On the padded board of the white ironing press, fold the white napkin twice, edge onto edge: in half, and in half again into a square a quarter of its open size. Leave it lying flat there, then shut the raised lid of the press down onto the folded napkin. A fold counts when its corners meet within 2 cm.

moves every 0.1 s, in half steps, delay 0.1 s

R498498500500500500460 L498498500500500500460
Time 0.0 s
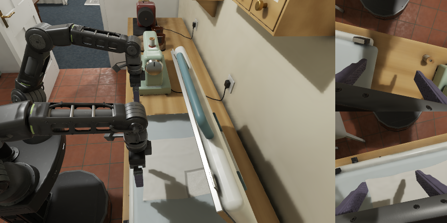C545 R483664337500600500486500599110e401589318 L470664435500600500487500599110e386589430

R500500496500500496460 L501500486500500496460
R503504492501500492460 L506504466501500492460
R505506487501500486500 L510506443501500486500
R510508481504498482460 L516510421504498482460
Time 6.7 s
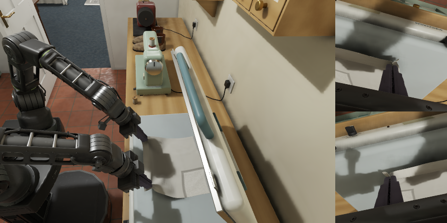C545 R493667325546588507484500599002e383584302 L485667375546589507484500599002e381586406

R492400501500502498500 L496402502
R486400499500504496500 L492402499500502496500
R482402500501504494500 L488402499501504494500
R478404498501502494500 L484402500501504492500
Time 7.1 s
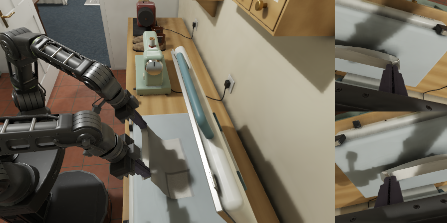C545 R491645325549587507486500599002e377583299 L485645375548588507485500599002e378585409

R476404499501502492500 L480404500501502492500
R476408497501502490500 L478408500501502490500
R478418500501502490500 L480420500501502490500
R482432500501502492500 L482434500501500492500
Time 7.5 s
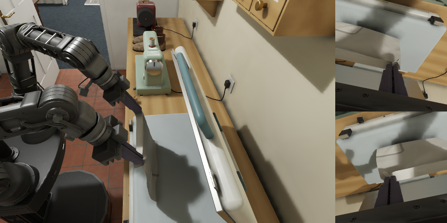C545 R487625324554584507488499599002e371584294 L481625374554584506488501599002e373583412

R486450500501500494500 L486450500501498492500
R490466501498500496500 L490466501
R494482501 L494482499
R498494502500500498500
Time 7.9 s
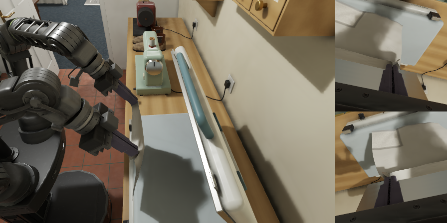C545 R484615324557582507488500599002e369584293 L478615374557582507487501599002e370582413

hold
L498500502
hold
hold
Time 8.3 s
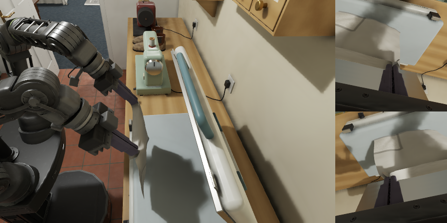C545 R484615324558581507488500599002e368584293 L478615374557582507487501599002e370582412

R508510503500500502500 L510510503
R522524504 L524524505
R538536506500500502500 L535536508500502502500
R544544507500500502500 L541544508500502504500
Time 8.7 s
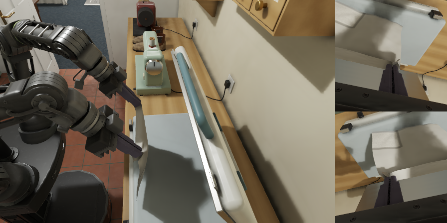C545 R488619325557582507488500599002e370584294 L482619375557582507487500599002e372582412

R546550507500500502500 L546550507
R544552507500500502500 L546552505500500502500
R544552507500500502500 L544550507
R544552507500500502500 L544552507498500502500
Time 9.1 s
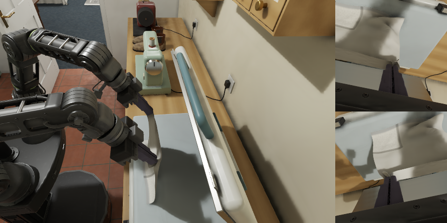C545 R498630326555583507488500599002e378583300 L493630376554584507488500599002e379586408

R543550509500500502500 L544552507498500502500
R544552507 L543552509500500502500
R542550506500500502500 L541550508500500502500
R538544506 L538546506
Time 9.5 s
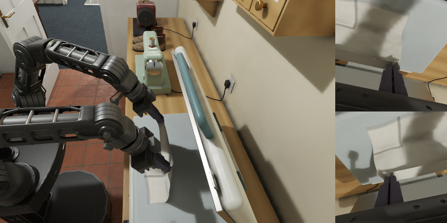C545 R509642327553585507488500599002e388584306 L503642377552585507487500599002e388590406

R530534505 L528536505
R520524504500500500500 L520524504500500502500
R508510503 L508510501
R502502502 L502502502
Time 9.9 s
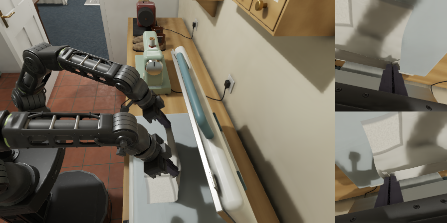C545 R515650328552585507488499599002e395587310 L509650378551586507487500599002e394595404

hold
L496498502
hold
hold
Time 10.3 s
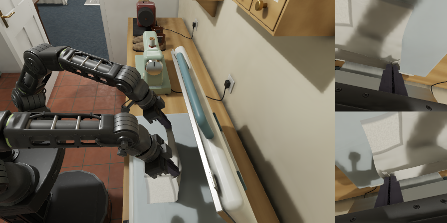C545 R515650328552585507488499599002e396587310 L509650378551586507487500599002e395596404

R494512497 L494512499
R488528495498500502500 L488528495
R481544492498500504500 L481544492500500502500
R473556491500500504500 L473556489499500506500
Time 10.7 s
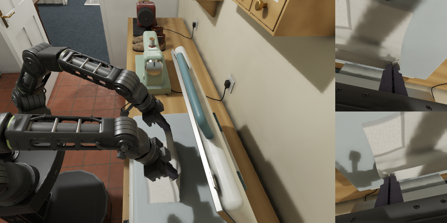C545 R514654327551586506488500599002e396587310 L508654377551586507487500599002e394595404

R463562488500500504500 L463562488497500506500
R455560489499500506500 L455562489498500504500
R449558492 L449558492500500504500
R446556494500500504500 L446554494500500504500
